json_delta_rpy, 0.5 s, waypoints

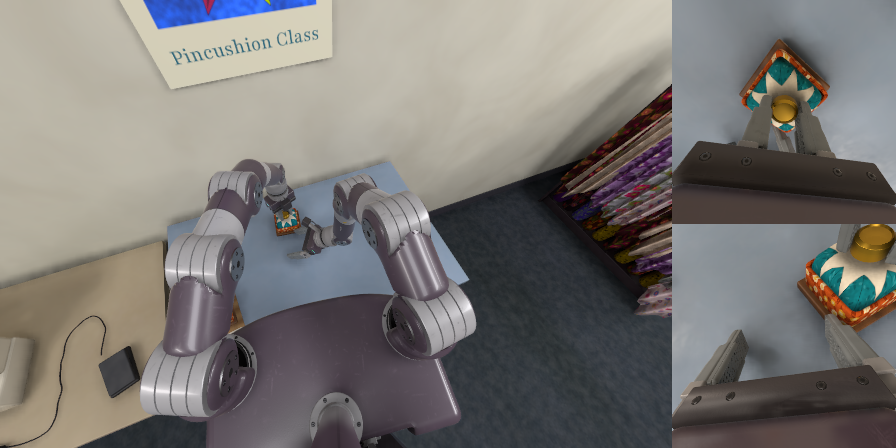R 461 39 20, 31 74 -60, 92 -39 0, 93. L 566 56 75, 1 0 -100, 50 -87 0, 30. Base. Camera 9 -15 882, 50 -11 -86, -22 -98 0

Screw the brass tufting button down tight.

{"right": {"position": {"x": -0.1, "y": -0.7, "z": -0.1}, "rotation": {"roll": -0.1, "pitch": -0.2, "yaw": 0.4}}, "left": {"position": {"x": 0.5, "y": -0.1, "z": -1.7}, "rotation": {"roll": 0.0, "pitch": -0.2, "yaw": -32.4}, "grip": 0.00}, "base": {"forward": -0.3, "left": 0.4, "turn_left": 0.0}}
